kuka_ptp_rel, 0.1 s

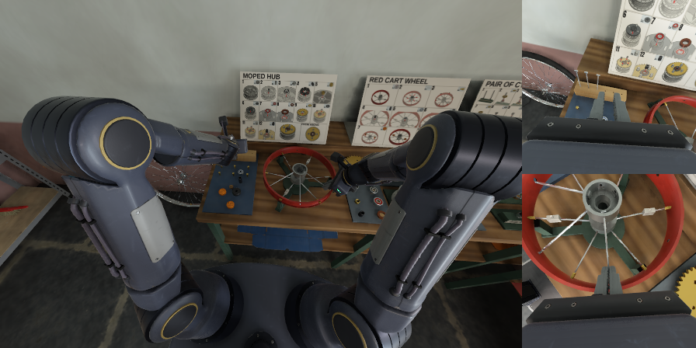R joints -27 32 -48 112 48 37 -113, 475 -216 79, 29 33 -90, 85 -52 9, 2. L joints -36 29 -28 113 -117 17 126, 581 155 175, 79 4 -62, 11 -99 7, 16. Torso joints 480. Base. Head 5 52. Camera 48 6 679, 61 5 -79, 9 -100 0

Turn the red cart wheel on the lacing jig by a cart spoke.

R: PTP_REL {A1 -0.09, A2 -0.06, A3 -0.08, A4 -0.01, A5 -0.09, A6 0.06, A7 0.10}
R: GRIP(0.0)
L: PTP_REL {A1 6.34, A2 -0.17, A3 5.32, A4 0.83, A5 -8.84, A6 2.62, A7 4.47}
